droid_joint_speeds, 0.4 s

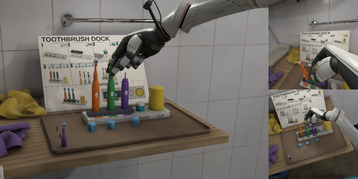R joints 6 0 105 35 43 -17, 680 99 980, 16 64 -75, 97 -25 -1, 7, tips 23 45 177, 23 85 178, 9 63 92, -15 59 81, -31 58 74. Torso joints 287. Camera -197 671 1190, 77 -58 -26, -60 -80 3

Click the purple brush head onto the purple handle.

[0.00, 0.00, 0.00, 0.00, 0.00, 0.00, 0.83, 0.000, -0.009, 0.001, 0.000, 0.010, 0.001, 0.000, -0.001, 0.015, 0.000, -0.001, 0.014, 0.001, -0.003, 0.011, 0.000]
